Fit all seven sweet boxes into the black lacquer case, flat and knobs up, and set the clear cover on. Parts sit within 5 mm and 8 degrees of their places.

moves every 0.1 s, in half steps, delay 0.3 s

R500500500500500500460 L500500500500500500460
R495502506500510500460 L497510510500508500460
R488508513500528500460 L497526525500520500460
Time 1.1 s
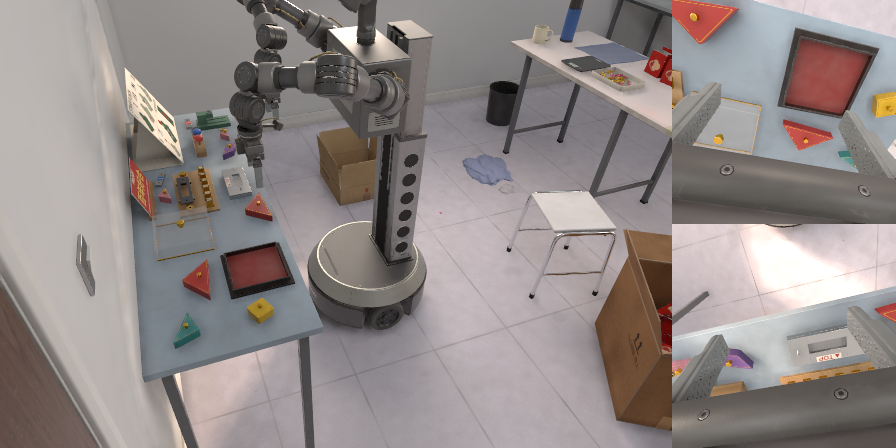C539 R443716678500600500532500405110e425615729 L442704563500600500532500405110e502622550

R475514524500550500460 L491548546500536500460
R465518534500568500460 L487568562500552500460
R459522539500580500465 L484578573500560500462
R458522541500584500500e484518543 L483582577500562500500e443530523
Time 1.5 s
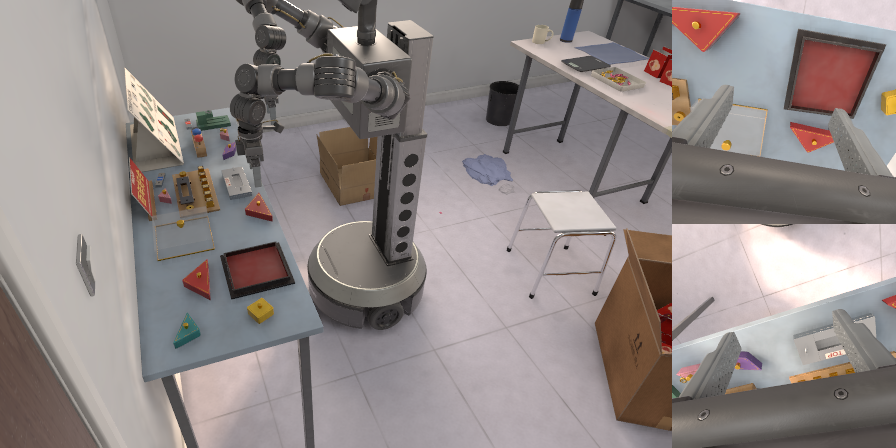C539 R441717680500600500520500402079e424616730 L442707566500600500523500403082e500623550

R459522539500584500500e486518542 L485582578500562500500e440530528
R460522540500584500500e487520545 L486582577500564500500e438534534
R460522540500584500500e487524545 L486582577502564501500e437540536
R458522541500584500500e488522543 L484582575502562501500
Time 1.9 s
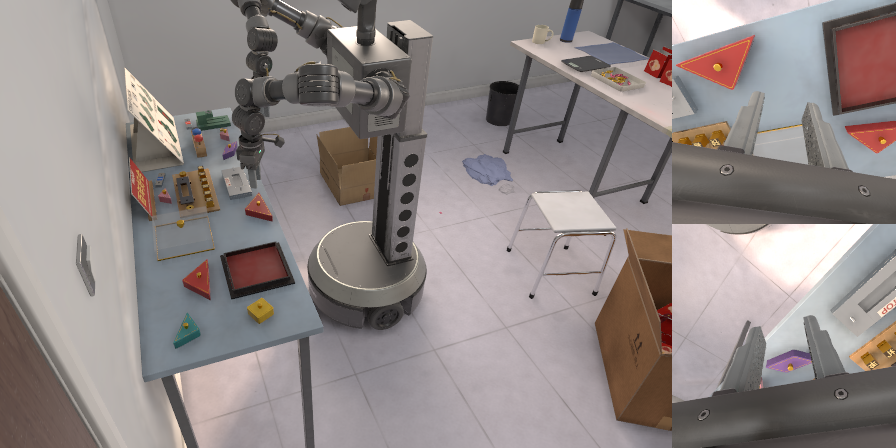C539 R433722688500600500465500406037e420620738 L438723581500600500482500402037e491629553

R458522541502584501500 L486580574502562501500
R460522540502584501500 L486578569500560500500
R459522539499584502500 L489566556500550500500
R460522540499584502500 L493550540500536500500e469548522
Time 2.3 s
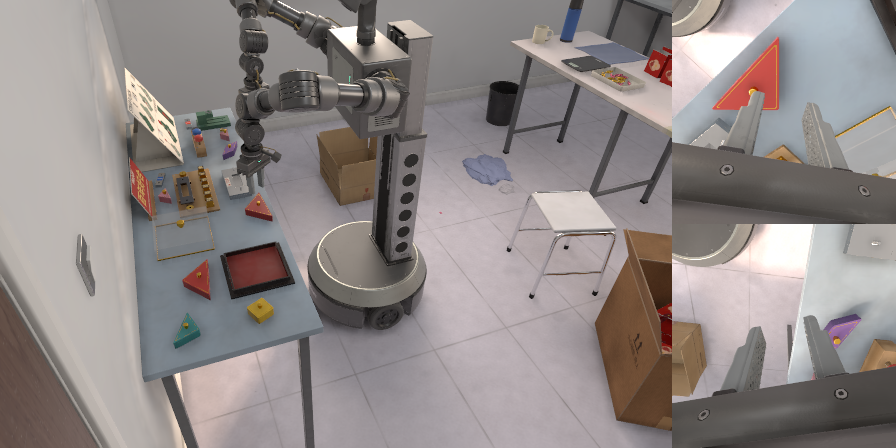C539 R425726696501600500418501443037e418625748 L436740596500600500440500420037e477637561

R460522540500584500500 L496530522502520501500e486536505
R460520538500584500500 Le496520499
R460520538500584500500 L500502500
R460522540502584501500e498522533
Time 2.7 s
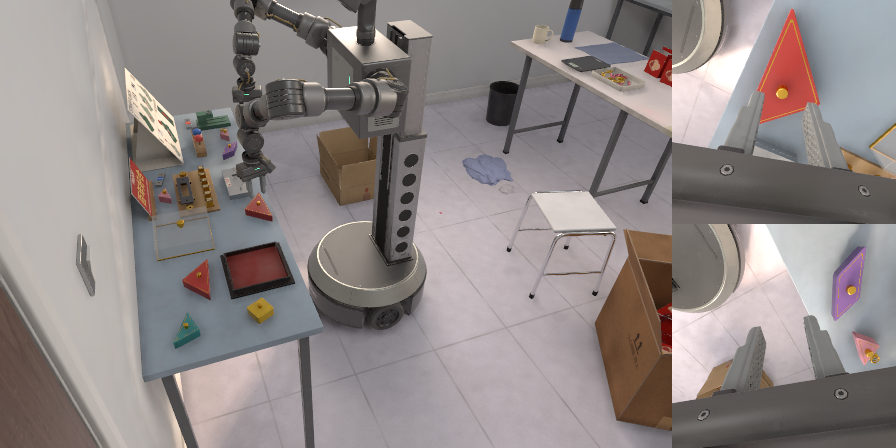C539 R416731704500600500400500499037e416630757 L434753607501600500418500443037e467646569

R459524542502584501500e499520532
R459522539500584500500e497534538
R460522538500582500500e495548541
R459522539500584500500e497542538
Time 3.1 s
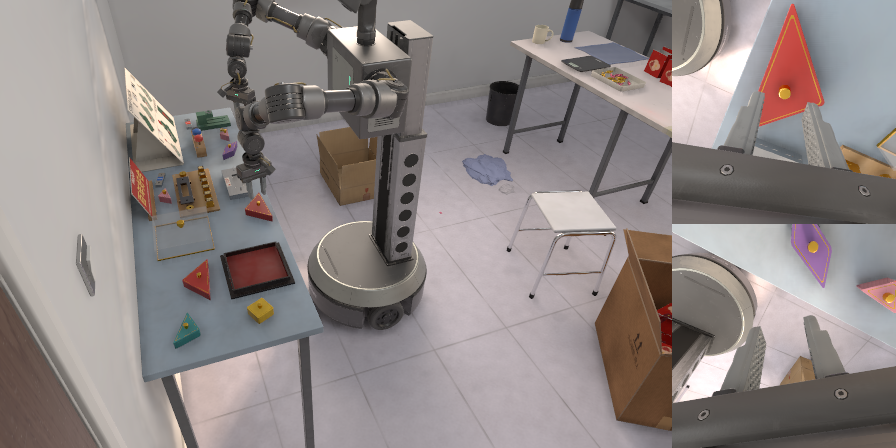C539 R408736712500600500417500556037e415636765 L434754607500600500417500444037e467649569

R459522542502584501500
R459522542502584501500
R460522538500584500500
R460522538499584502500
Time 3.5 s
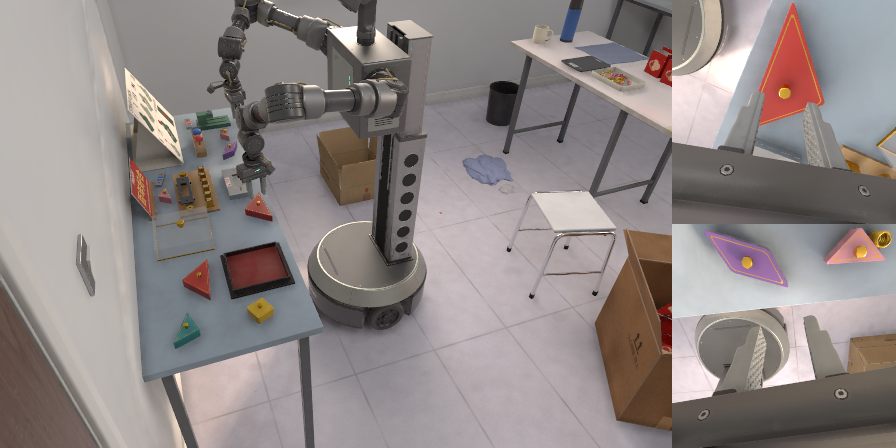C539 R400740721501600500463500593037e415643773 L434754607500600500417500444037e467649569

R459524539502584501500
R459526539502584501500e501524513
R463528537500582500500e502520514
R465528534499578502500
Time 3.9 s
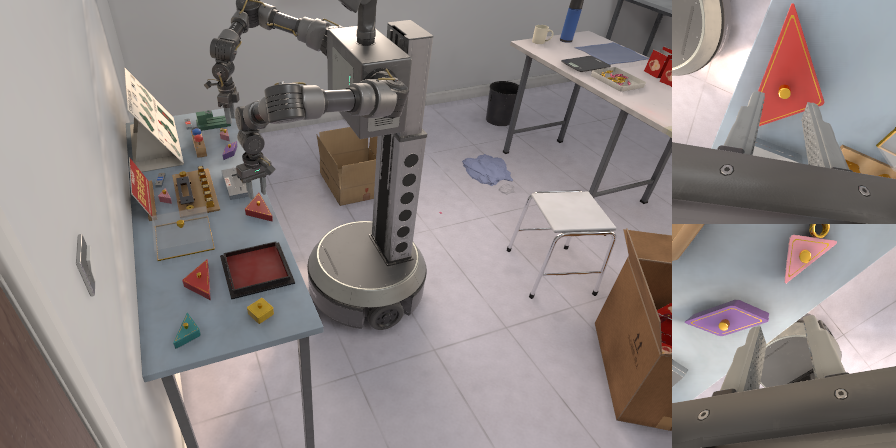C539 R391745729500600500522500598037e415649778 L434754607500600500417500444037e467649569

R474526526500566500500
R483524517500550500500
R491516509502530501500
hold
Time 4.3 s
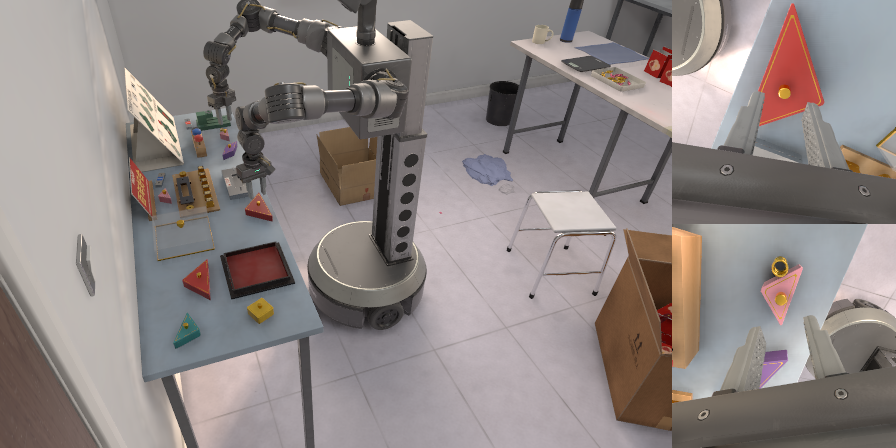C539 R384751736500600500571500570037e415654781 L434754607500600500417500444037e467649569

R500500500
hold
hold
L500514500
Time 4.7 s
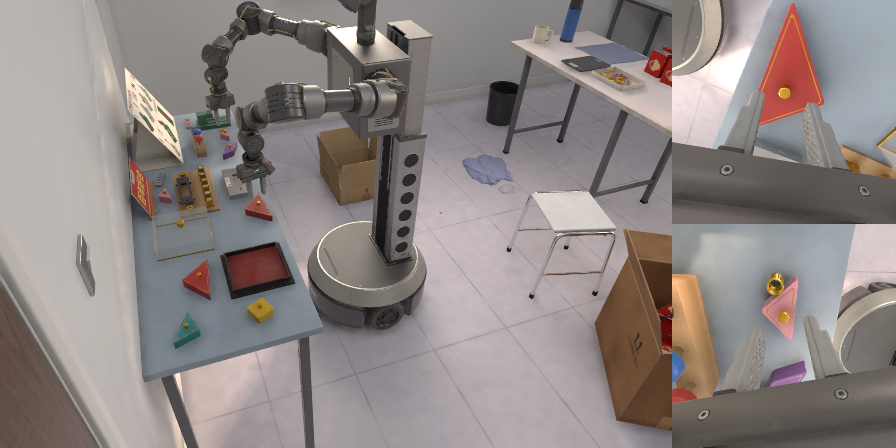C539 R382754738500600500583500556037e415658782 L434754607500600500417500444037e467649569

L501528498
L501536498
L498536499
L500530500
R500500500 L500522500499500502463
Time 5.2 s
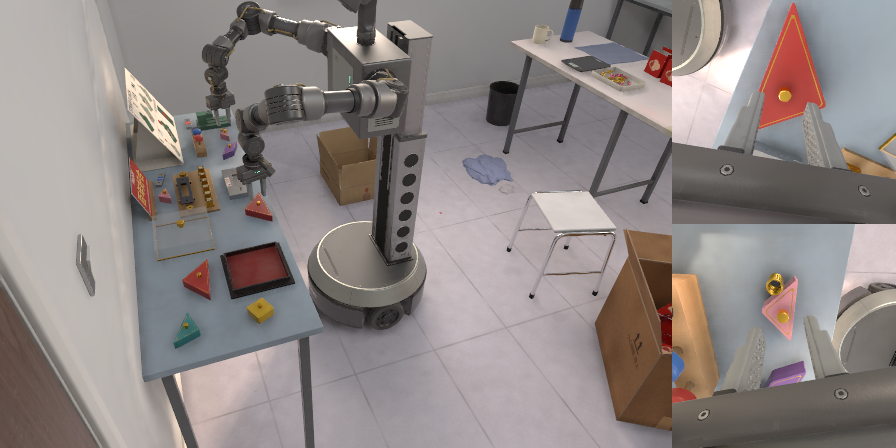C539 R382754738500600500583500556037e415658782 L434756607500600500417500444037e466651569

L500512500
hold
hold
hold
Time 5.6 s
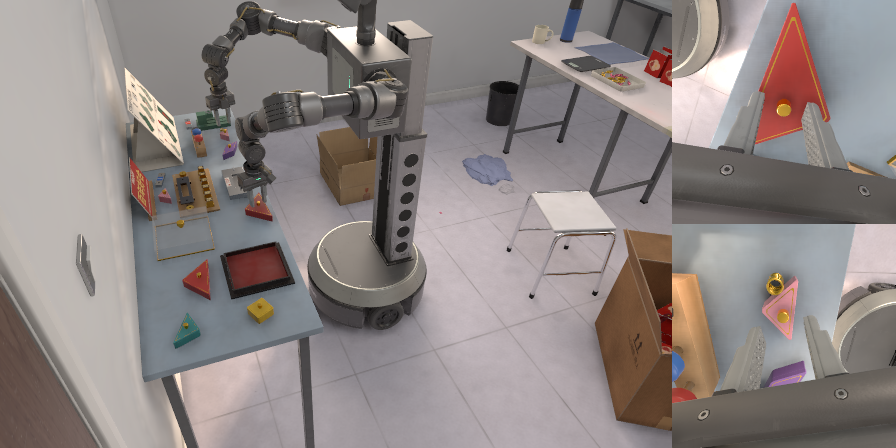C539 R382754738500600500583500556037e415657782 L433762607500600500417500444037e465656569

hold
L500496500
L500476500
L501450498500502500500
L505424484500512500500
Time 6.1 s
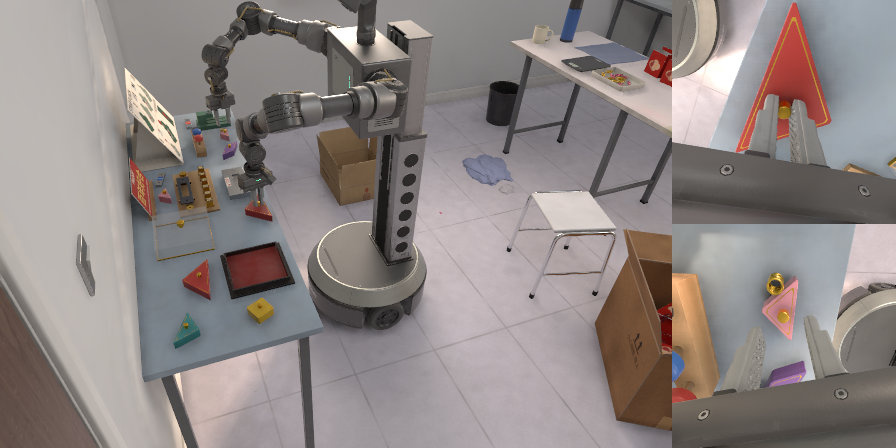C539 R382754738500600500583500556037e415658782 L433763607500600500417500444012e465656569

L506412462500524500500e537430477
L510426433500540500500e548442461
L514448406500552500500e560470442
L516474390501558498500e563496434
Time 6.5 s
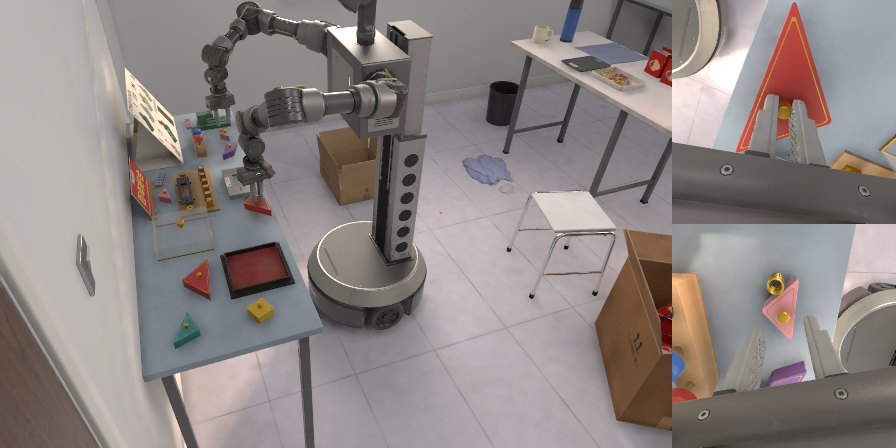C539 R382754738500600500583500556037e415658782 L434754606499600500415499447012e467650567

L515490385500558500500e562514436
L515496385497560500500e559524439
L516498387497560500500e557524445
L516500387500560500500e551516458
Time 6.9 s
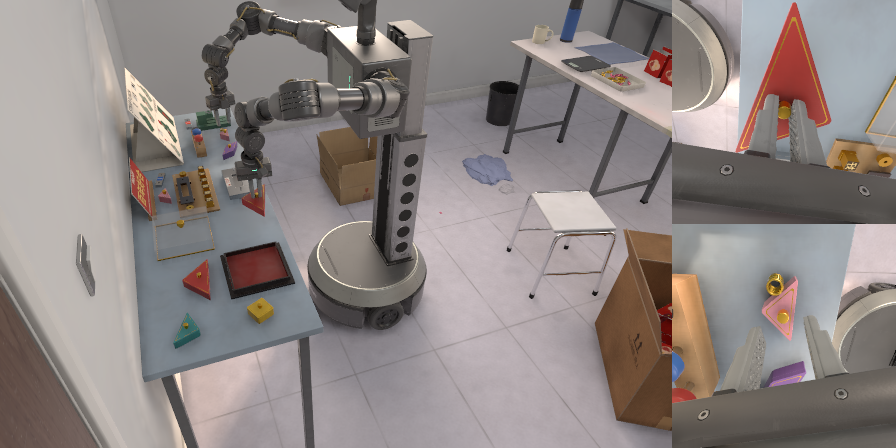C539 R382754738500600500583500556037e415657782 L436743589500600501403500477012e479642557

L516500387500560500500e547518463
L516500387499560502500
L514500386497560500500e536514474
L514500386497560500500e529512481
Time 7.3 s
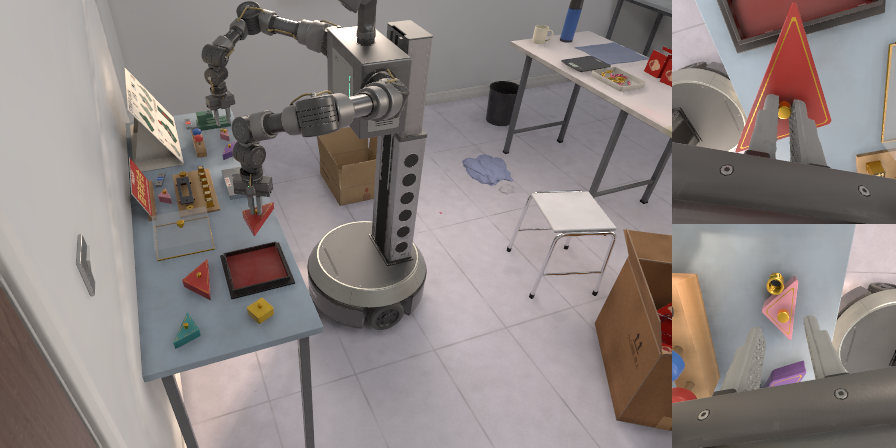C539 R382754738500600500583500556037e415657782 L439742565500600501402500519012e491647545

L514502389500560500500e521514485
L515512392500558500500e514522488
L514520403499554502500e504532491
L511530431497542500500e496536495
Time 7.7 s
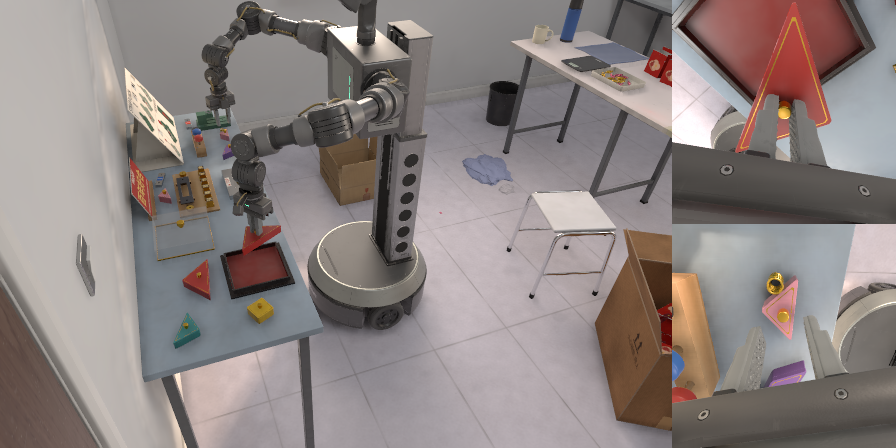C539 R382754738500600500583500556037e415657782 L442743542500600500418500558012e498650540

L504532461497530500500
L501520486498518499500
L500506497
hold
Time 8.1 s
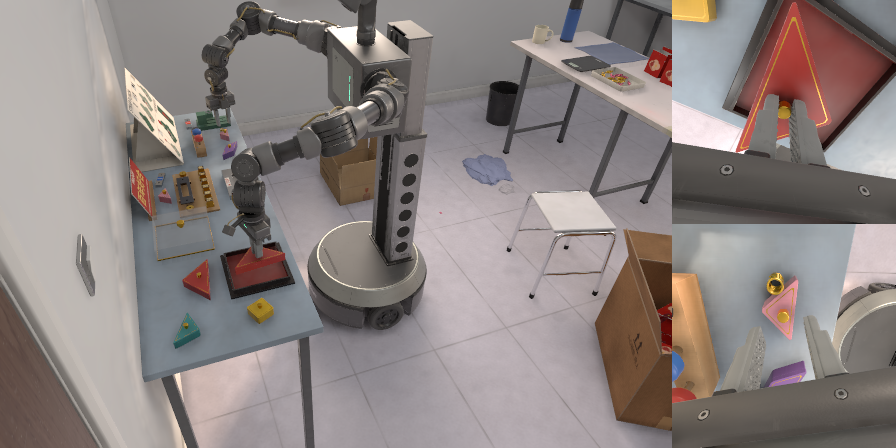C539 R382754738500600500583500556037e415658782 L445747522500600501444499583012e500655538

hold
hold
L500502500
L500506500500498503500
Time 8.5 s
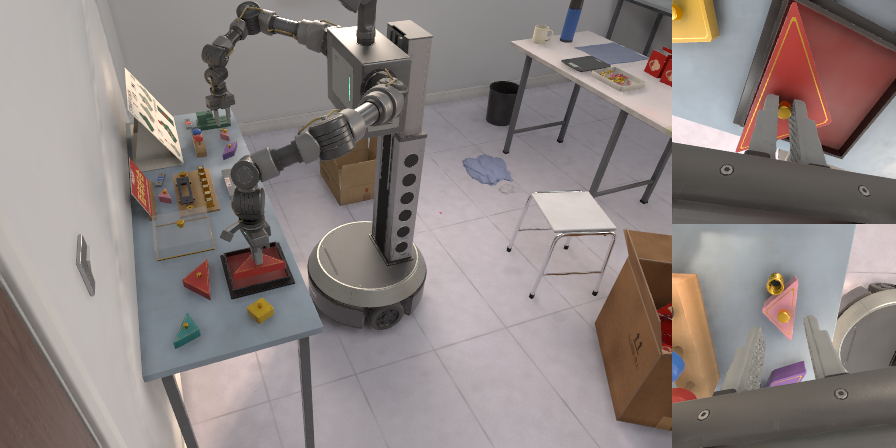C539 R382754738500600500583500556037e415657782 L444749520500600500451500587012e499657538

L500510500
L503512500
L501512498
L500512500
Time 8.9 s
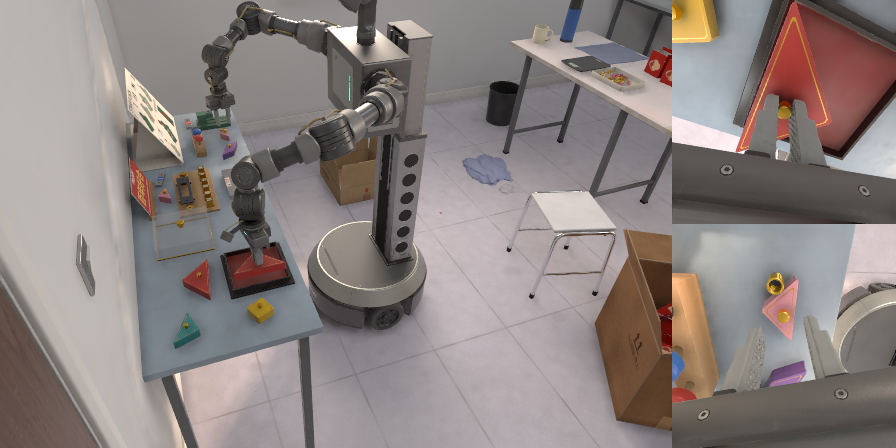C539 R382754738500600500583500556037e415657782 L444750520500600500451500587012e499657538

L499510502
L500510500
L500510500e497514500
L502512501e497520500
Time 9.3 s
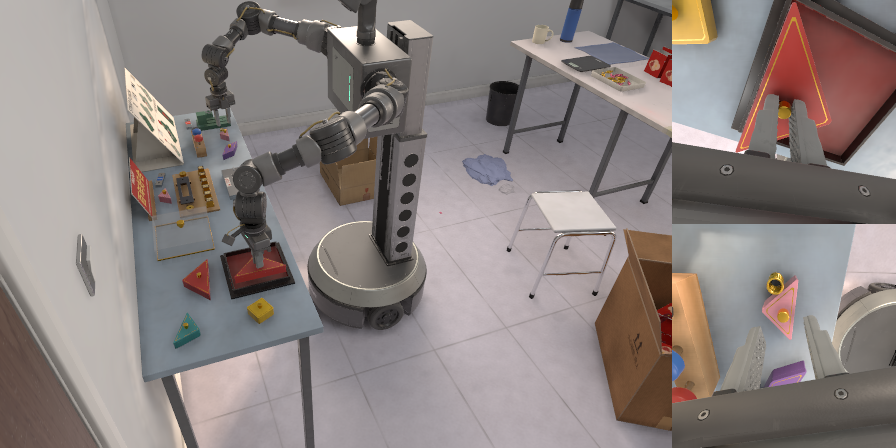C539 R382754738500600500583500556037e415657782 L445753520499600500450499587012e499659537

L502512501e501518498
L500510500
L502512501
L500510500
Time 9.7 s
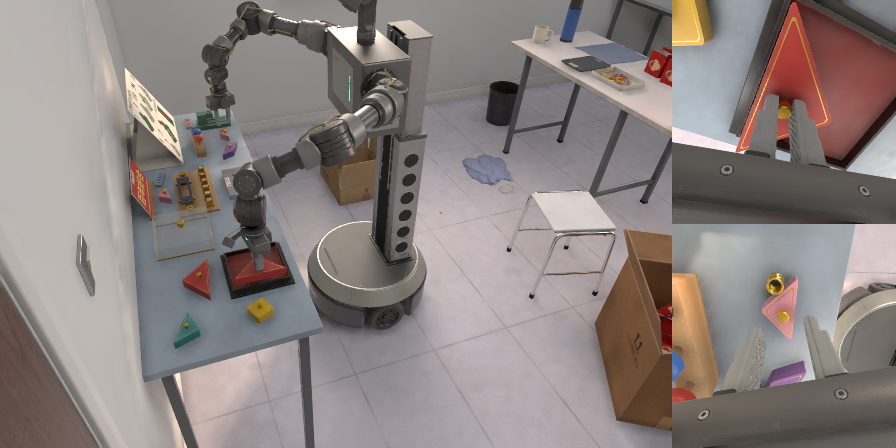C539 R382754738500600500583500556037e415657782 L445755520500600500450500587012e499662537

L500510500
L500510500
L500512500
L500512500
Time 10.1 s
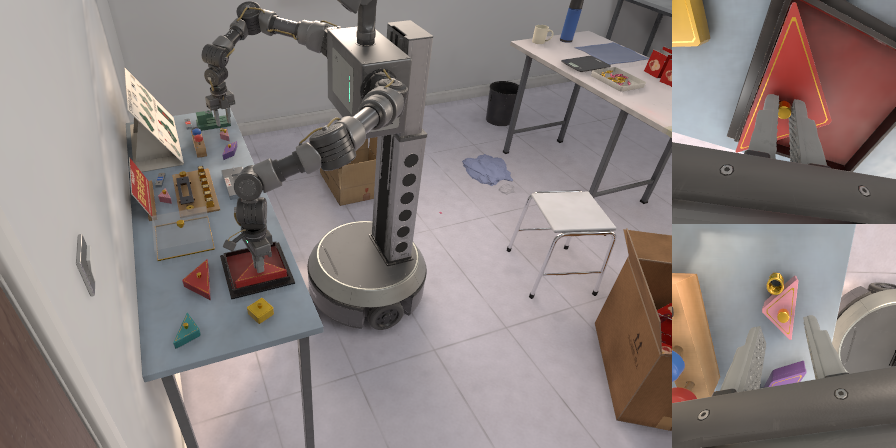C539 R382754738500600500583500556037e415658782 L445758520499600500450500587012e499664537

L500510500
L500506500
hold
hold
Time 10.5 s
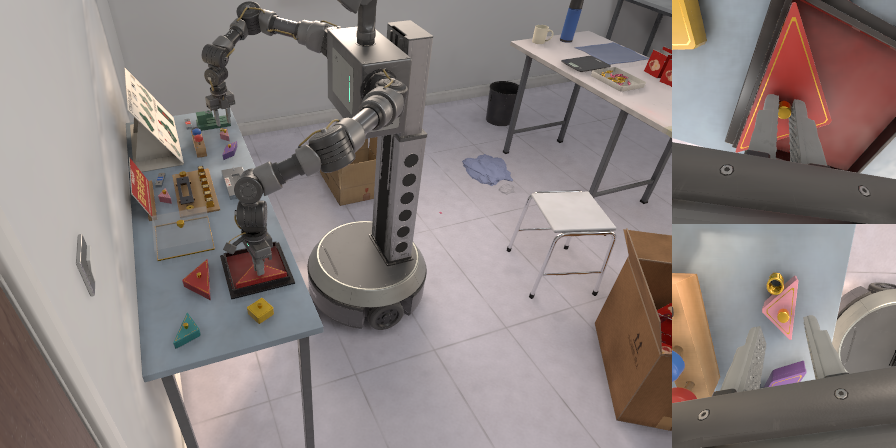C539 R382754738500600500583500556037e415658782 L445760520499600500450499587012e499665537

R500514500 L500500500500500500512
R499528502
R499536502
R497534500
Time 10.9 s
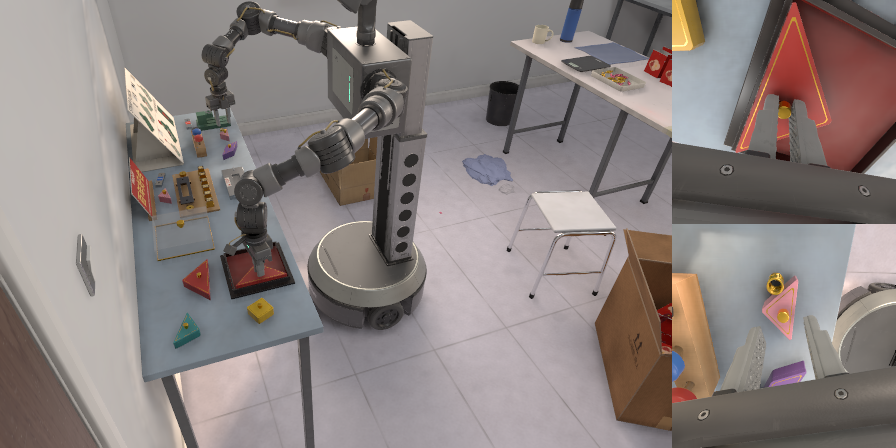C539 R382754738500600500583500556037e415658782 L445761520499600500450500587012e499666537

R500530500
R500522500500500500463 L502500501
R502512501
hold
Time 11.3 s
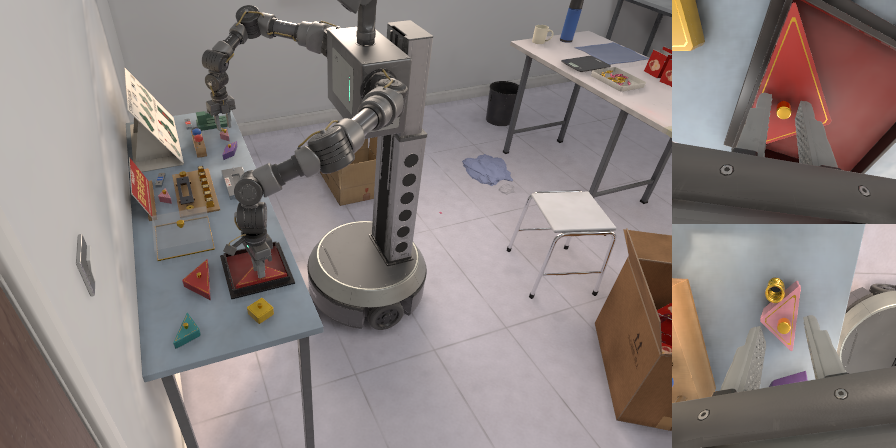C539 R382760738500600500583500556037e414662781 L445761520499600500450500587024e498666537

hold
hold
hold
R501496498 L500498500500500500513
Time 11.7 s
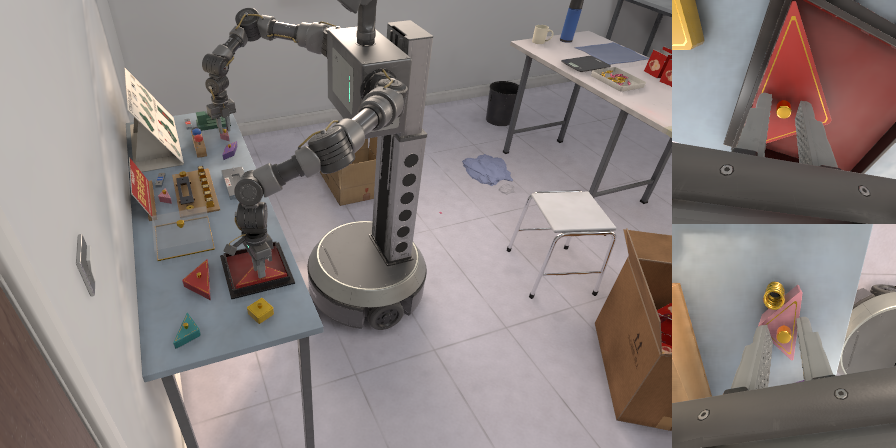C539 R382763738500600501583499556017e414663780 L445761520499600500450500587024e499666537

R504482495 L500484500
R506462492 L499468504
R508442493500490500500e507458508 L495458521
R508432499498476499500 L493458537
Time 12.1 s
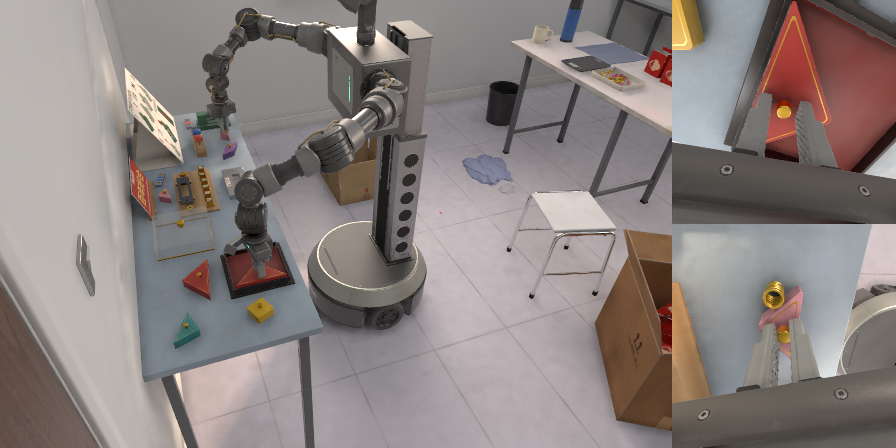C539 R382763738500600501583499556011e414663780 L445761520499600500450500587028e499666537

R505444504500456500500 L490470540498502499500
R504466505500438500500 L492484534
R505478506500426500500 L495494521
R508482506500424500500
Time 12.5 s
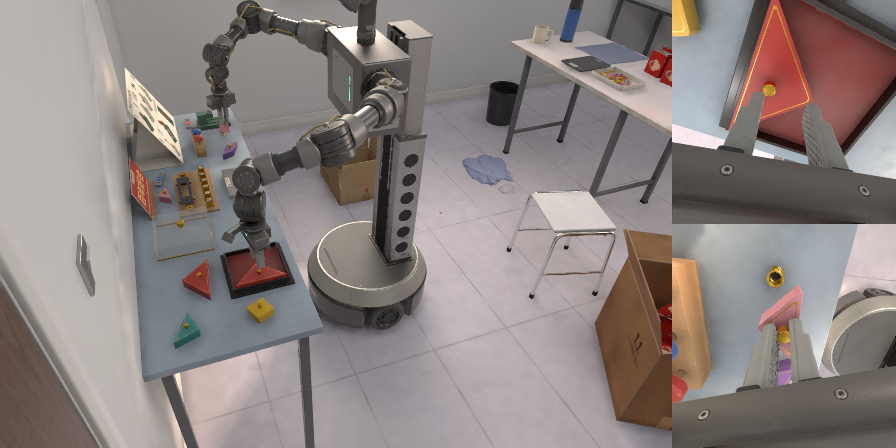C539 R383751737500600500576500565011e415656782 L444753525499600500450500587037e500661537

R511482505500430500500e506478505
R514486505500436500500e506480505
R511490505500450500500e506484505
R508496503500464500500
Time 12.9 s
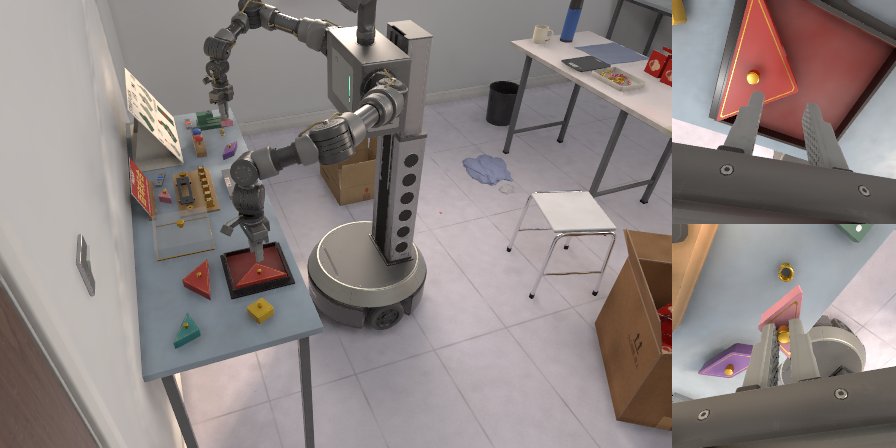C539 R384746738500600500535500594011e417652783 L443752529500600499451500587037e499660537

R503498502
R502498501500494500500
hold
hold
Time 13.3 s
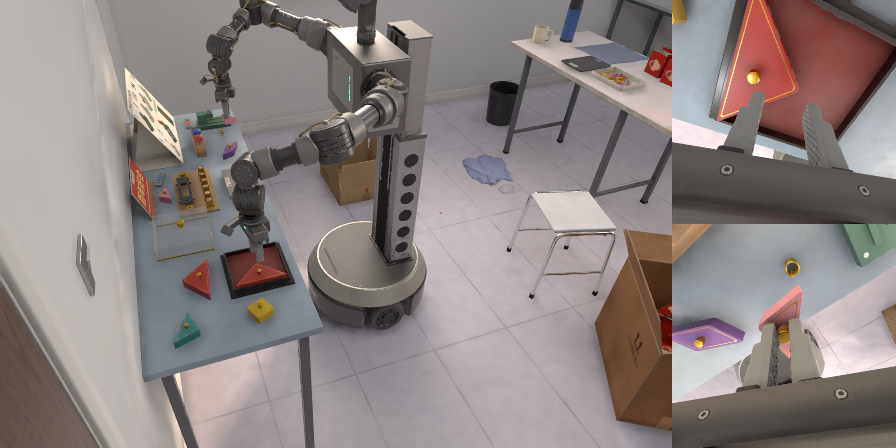C539 R387744739500600500503500600011e418649784 L443752529500600500451500587037e499660537

hold
B500500502
B499500508
B498500516
L501500498 B497500525
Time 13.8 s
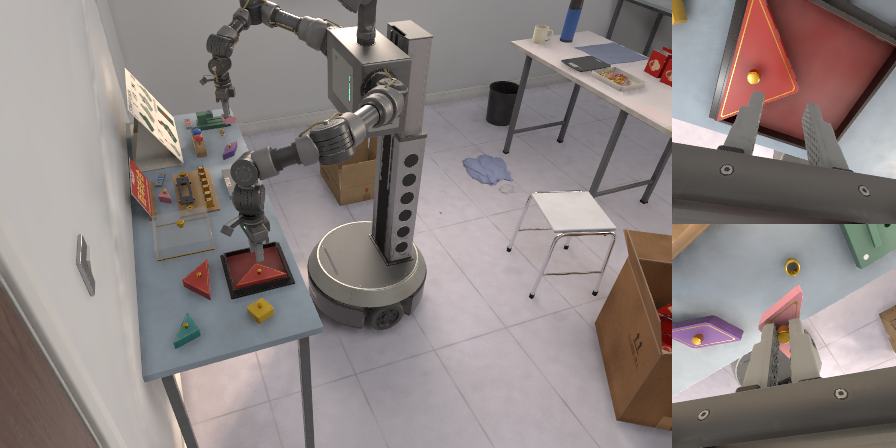C539 R387744739500600500502500600011e418648785 L443752529500600500451500587037e499660537

L502500497 B496500534
R500500497 L504500498 B494500541
R500500497 B493500548
L503500500 B493500555
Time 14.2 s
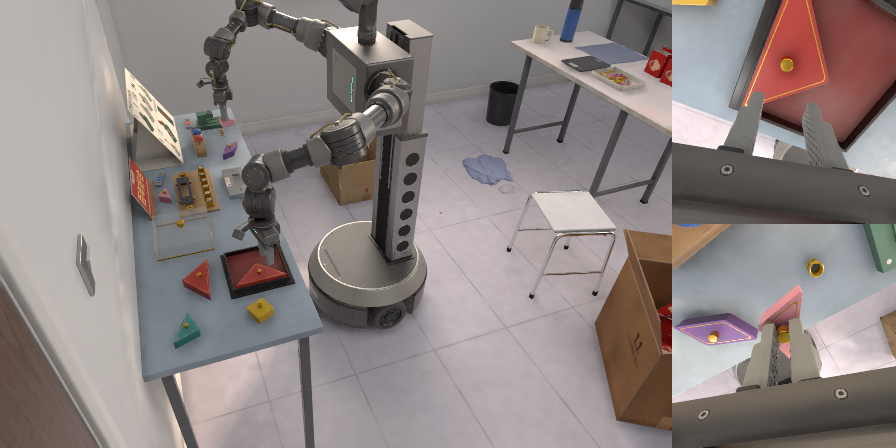C539 R385744731500600500496500600011e415648779 L453752524500600499446500584037e507660536

R501498498 B493500562
B492499567
L501500498 B490499571
R503498500500498500500 B490499575
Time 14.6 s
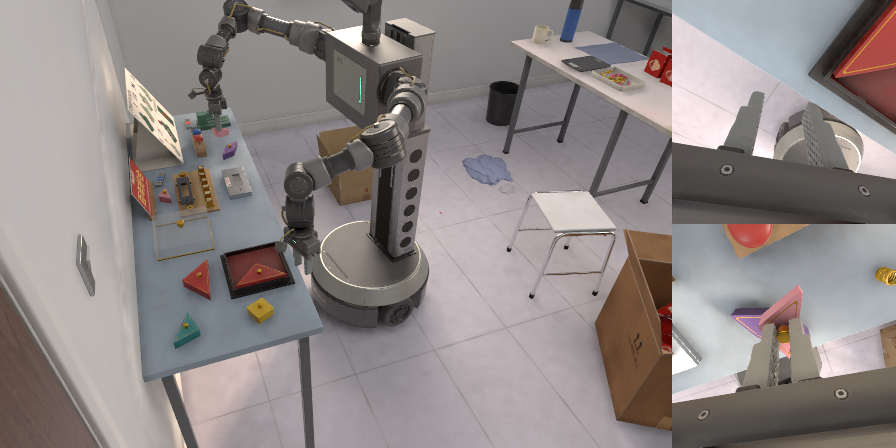C539 R383745707500600500481500598011e405649761 L482752513500600499434500575037e532660534

B490499577
L502498501 B490499580
B489499580
R500500500 B489499582
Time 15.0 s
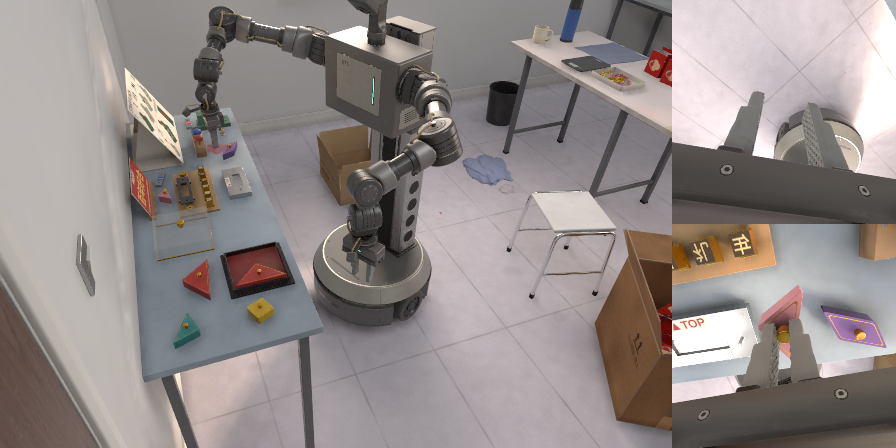C539 R386744674500600500459500591011e396649733 L526752507500600500419500559037e568660538

B490499581
B490499579
B490499576
B490499574
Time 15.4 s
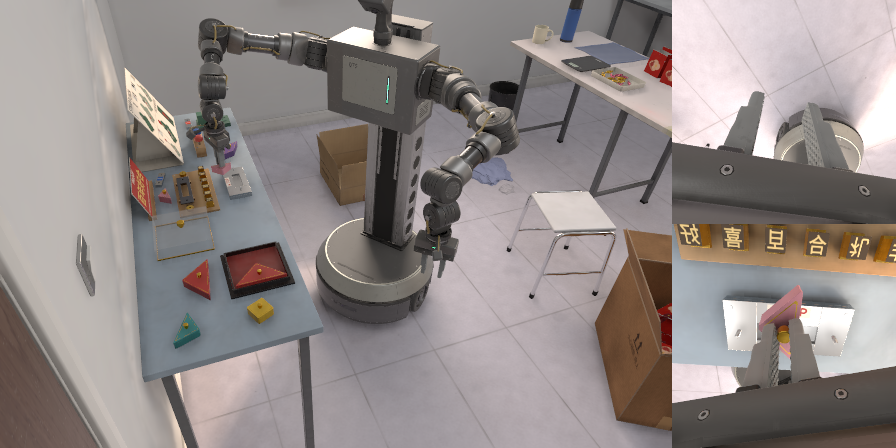C539 R399744638500600500437500578011e394648698 L576752511500600500407500537037e609660552

B491499569
B492499565
B493499559
R497500500 L497500500 B493499553
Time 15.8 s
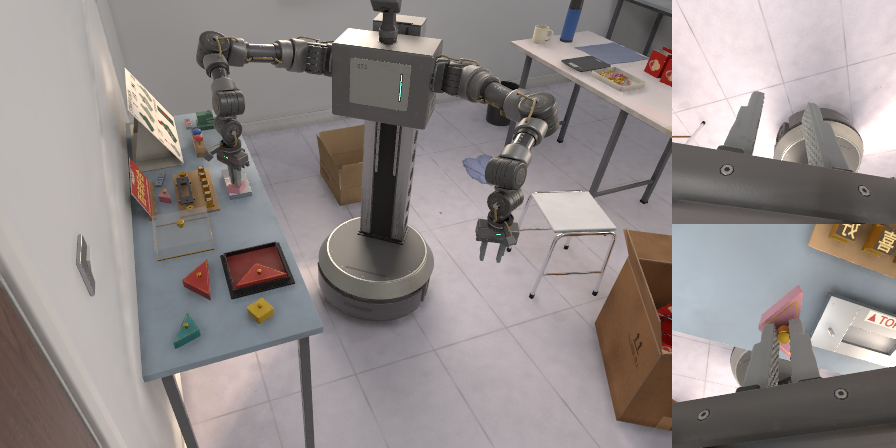C539 R418744609500600500421500561011e400649665 L620752527500600500401500514037e643660574

B494499545
L497498500 B495500538
B496500531
R497502500 L497500498 B497500523
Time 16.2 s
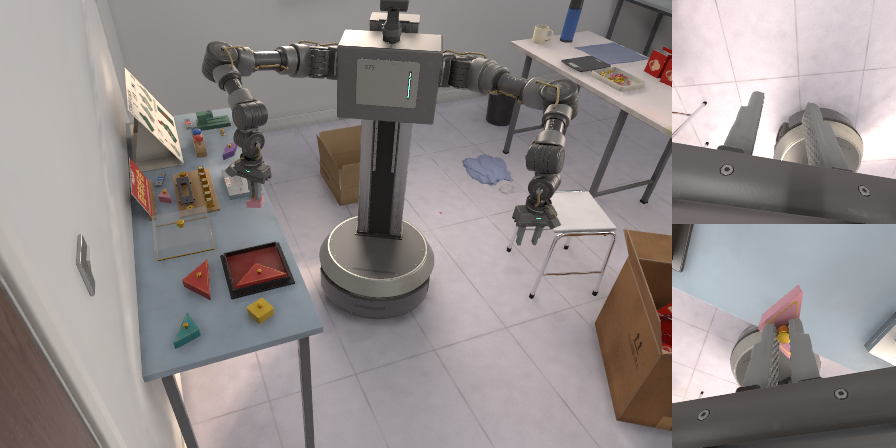C539 R437744590500600500411500546011e410648641 L650752545500600500400500496037e666660597

R497500500500502500500 B499500515
R496500502 L497500498 B500500507
B504500502
B511500500
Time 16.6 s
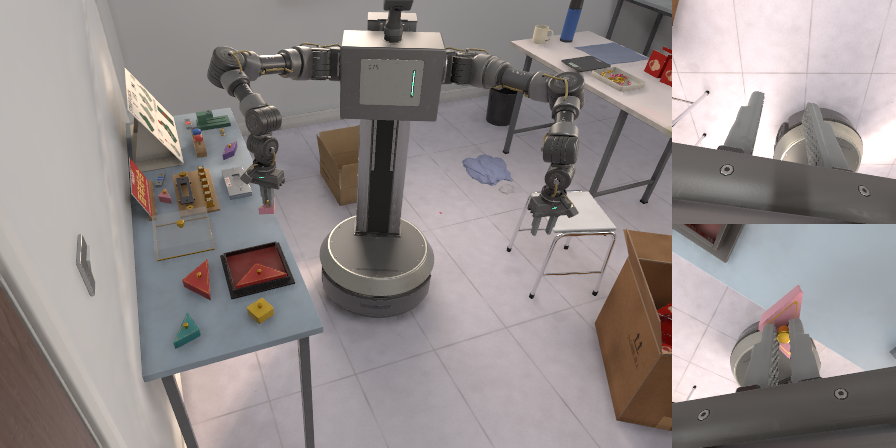C539 R447744583500600500408500539011e416648630 L663752555500600500401500488037e676660610

B521500500
B530500501
B539500502
B546500503
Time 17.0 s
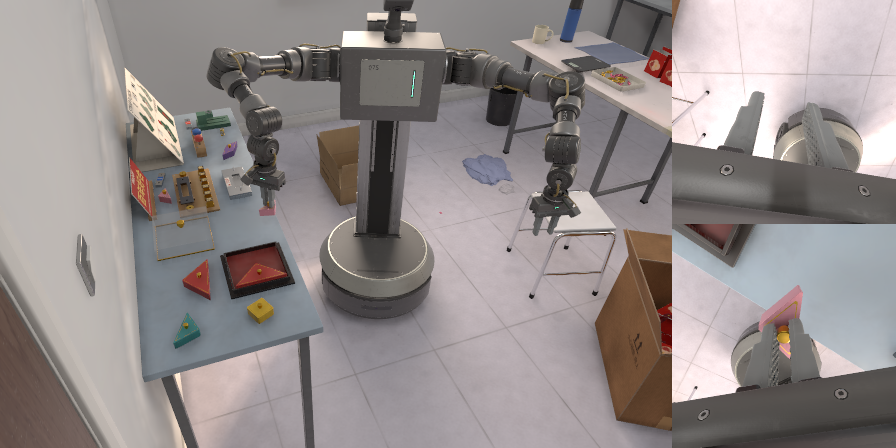C539 R447744580500600500408500539011e417649627 L663751553500600499401500487037e676660609

B552500503
B557500502
B561500502
B565500502
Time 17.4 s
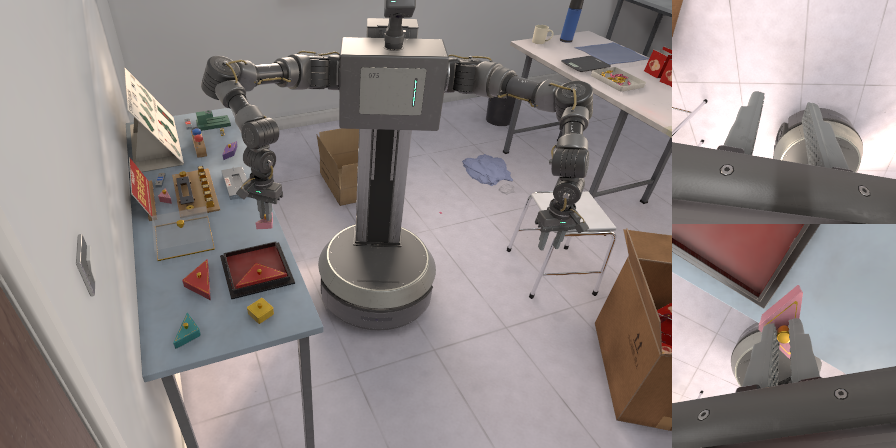C539 R446744561500600500408500539011e416649610 L663752535500600500401500487037e675660593

B568500501
B569500501
B568500501
B567500501
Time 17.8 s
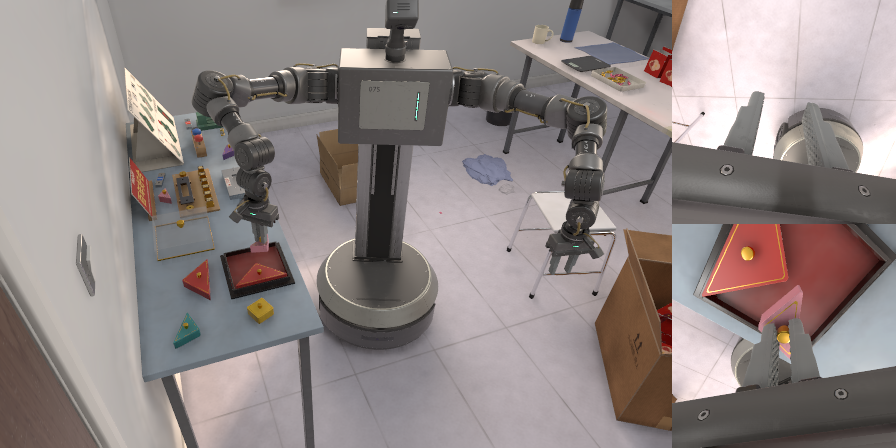C539 R445744533500600500408500538011e415649583 L662752508500600500401500487037e675660567

B565500501
B560500501
B556500501
B549500501
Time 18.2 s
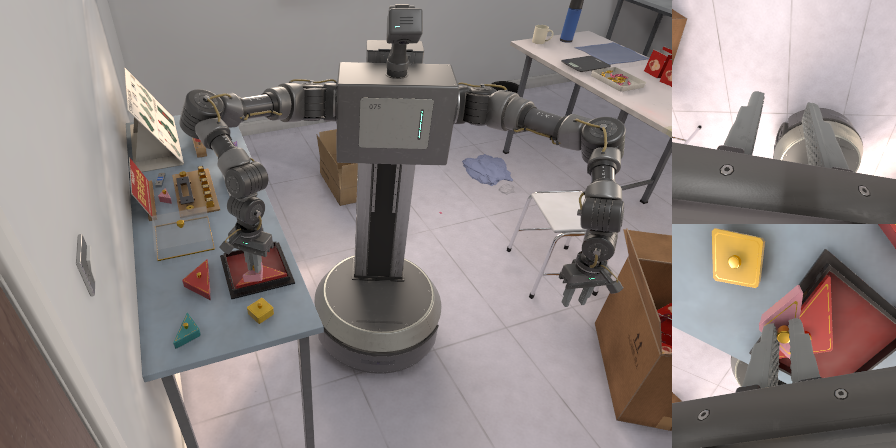C539 R444744503500600500408500538011e414649553 L661752478500600500401500486037e673660537

B542500501
B535500501
B526500501
B517500500
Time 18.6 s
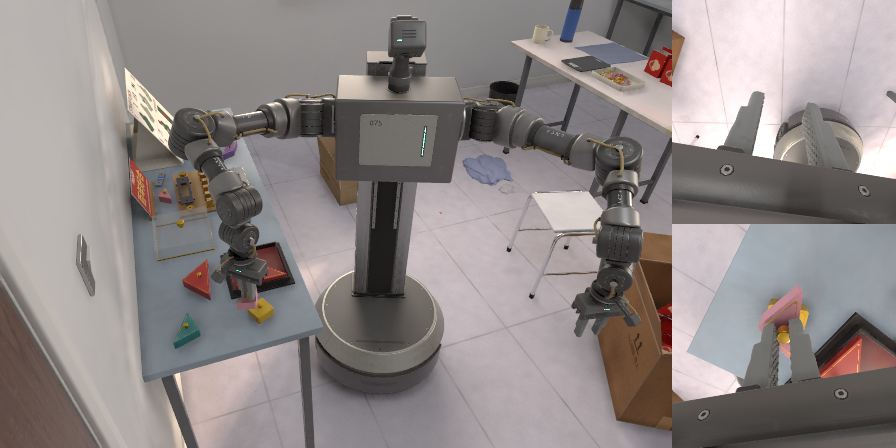C539 R444745479500600500408500538011e413649528 L660752455500600500401500486037e672660513

B509500500
B502500497
B499500490
B498500480
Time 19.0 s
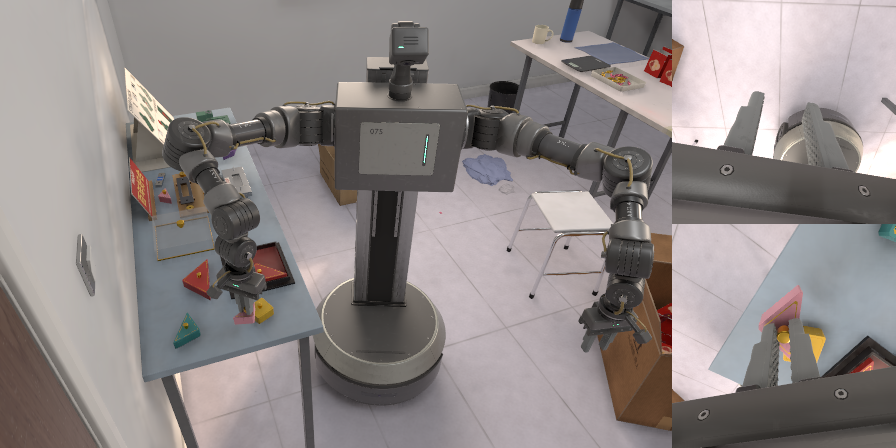C539 R444745468500600500407500538011e413649515 L660752445500600500401500486037e672660502

B498500472
R497502500 L497498498 B498500465
L496498499 B498500458
B498500452
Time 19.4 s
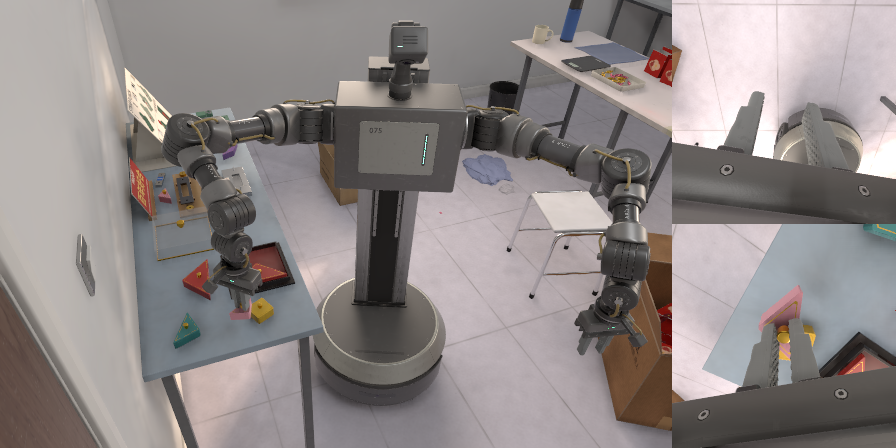C539 R439744473500600500409500541011e411649518 L655752442500600500401500489037e670660498

R499500502 B497500446
R499500502 B497500439
R498500503 L498500499 B496500434
L497498500500502500500 B496500430
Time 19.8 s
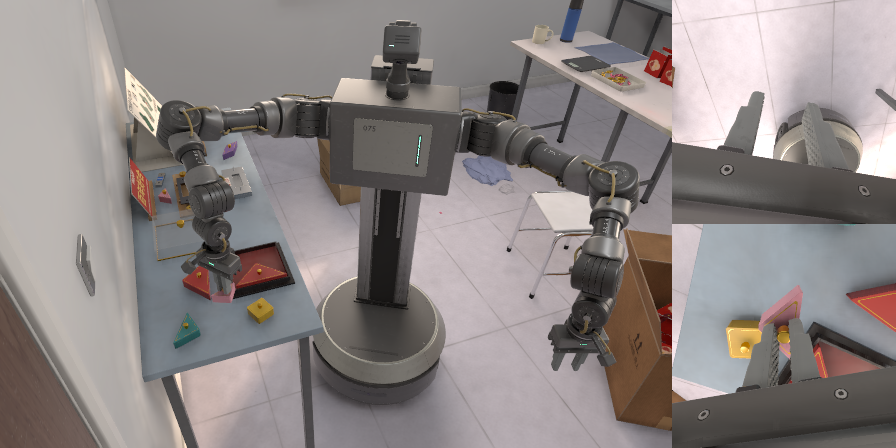C539 R424744489500600500415500553011e403649536 L634752429500600500400500503037e657660484

B496500426
B496500422
L500500500 B496500420
B495500419
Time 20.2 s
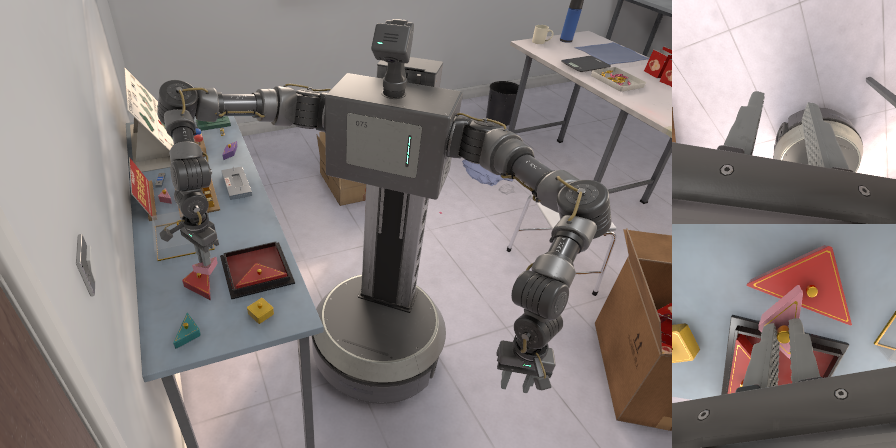C539 R406744518500600500428500569011e394649567 L598752416500600500403500524037e634660466

B495500416
B495500417
B496500419
B496500421
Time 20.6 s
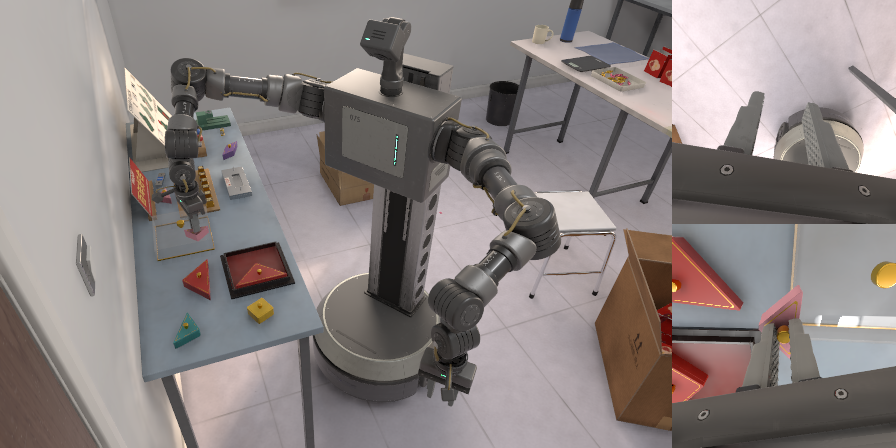C539 R392745556500600500447500585011e393649606 L554752411500600500412500547037e601660451

B496500423
B496500427
B496500431
B496500435
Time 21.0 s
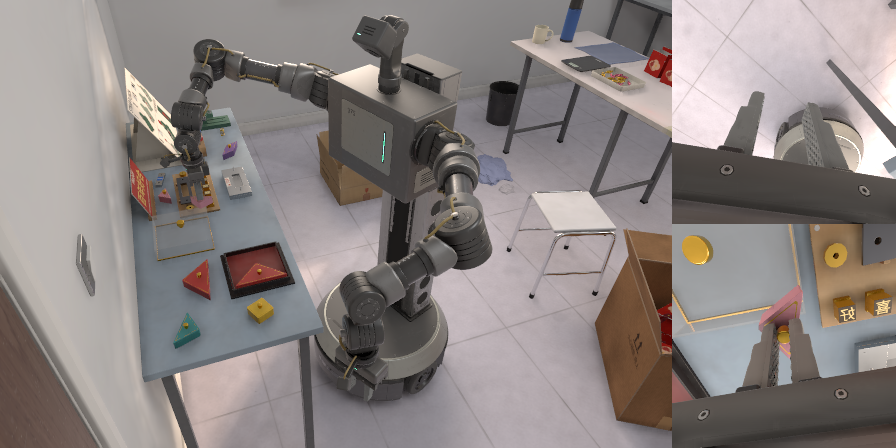C539 R388745597500600500469500595011e402649646 L510752416500600500426500567037e564660443

B496500441
L501500498 B497500447
B497500454
L501500498 B498500462
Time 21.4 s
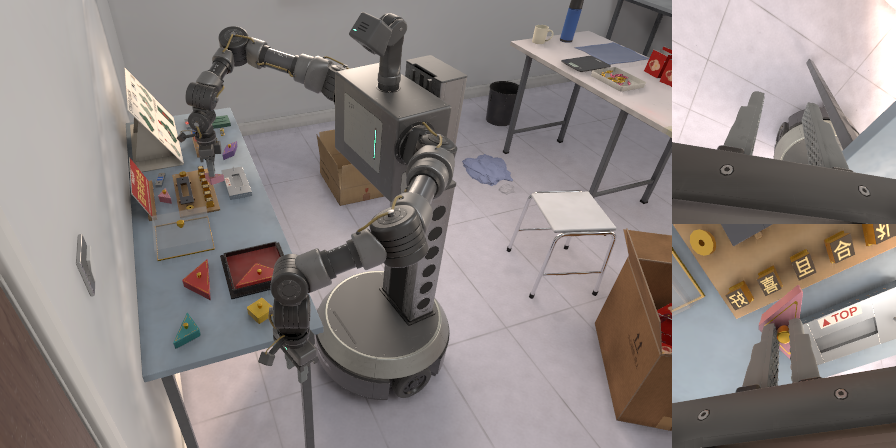C539 R393744631500600500489500599011e416649677 L475752429500600500441500581037e533660444

R500498497 B498500469
L504500498 B499500477
R500500497 B499500485
R500500497 L502500497500498500500
